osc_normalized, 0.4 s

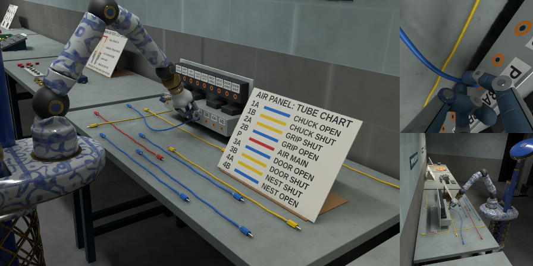R 621 20 74, 51 0 -86, 86 1 51, 16, tips 0 29 101, 9 -4 142, -8 -5 141. Base. Camera -276 -1269 609, 55 76 -36, 81 -58 2

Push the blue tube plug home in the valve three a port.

[-0.026, 0.001, -0.003, 0.000, 0.000, 0.000, 0.77, 0.000, 0.000, 0.000, 0.000, 0.000, 0.000, 0.000, 0.000, 0.000, 0.000, 0.000, 0.000]
